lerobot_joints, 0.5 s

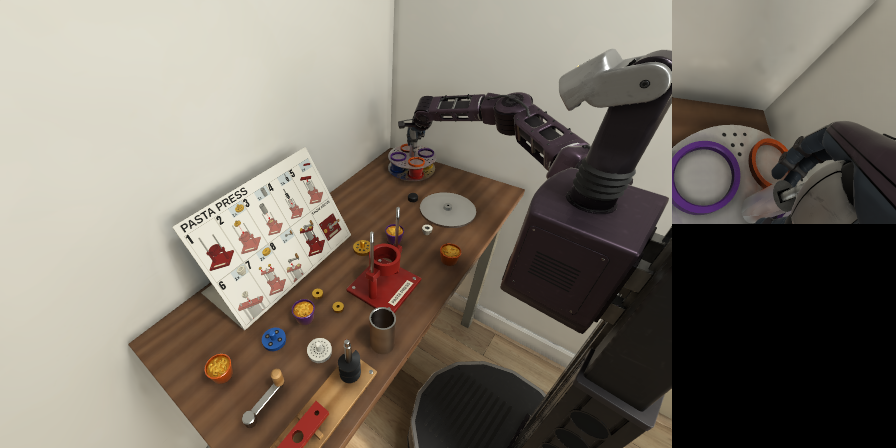R joints 98 41 -116 52 75 -57 62, 658 -394 102, -2 0 -100, 75 -66 -1, 32, tips 13 17 105, 20 61 105, 5 62 105, -9 34 55, -18 33 49. Torso joints 597. Base. Camera 0 574 739, 58 -49 -65, -70 -71 -8
{"j1.pos": 97.9, "j2.pos": 40.8, "j3.pos": -116.2, "j4.pos": 51.7, "j5.pos": 75.0, "j6.pos": -56.9, "j7.pos": 62.1, "grip.pos": 40, "thumb_x.pos": 12.6, "thumb_y.pos": 16.6, "thumb_z.pos": 104.7, "index_x.pos": 19.8, "index_y.pos": 61.3, "index_z.pos": 105.1, "middle_x.pos": 5.2, "middle_y.pos": 61.7, "middle_z.pos": 105.3, "ring_x.pos": -8.6, "ring_y.pos": 34.4, "ring_z.pos": 54.9, "little_x.pos": -18.1, "little_y.pos": 32.8, "little_z.pos": 49.0, "t1.pos": 597.2, "forward.pos": 0.0, "left.pos": 0.0, "turn_left.pos": 0.0}

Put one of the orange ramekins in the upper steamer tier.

{"j1.pos": 102.7, "j2.pos": 41.6, "j3.pos": -114.4, "j4.pos": 53.4, "j5.pos": 75.5, "j6.pos": -62.3, "j7.pos": 59.8, "grip.pos": 76, "thumb_x.pos": 12.6, "thumb_y.pos": 0.4, "thumb_z.pos": 104.7, "index_x.pos": 19.8, "index_y.pos": 78.6, "index_z.pos": 105.1, "middle_x.pos": 5.2, "middle_y.pos": 78.4, "middle_z.pos": 105.3, "ring_x.pos": -8.6, "ring_y.pos": 33.3, "ring_z.pos": 55.7, "little_x.pos": -18.0, "little_y.pos": 32.9, "little_z.pos": 49.8, "t1.pos": 597.2, "forward.pos": 0.0, "left.pos": 0.0, "turn_left.pos": 0.0}
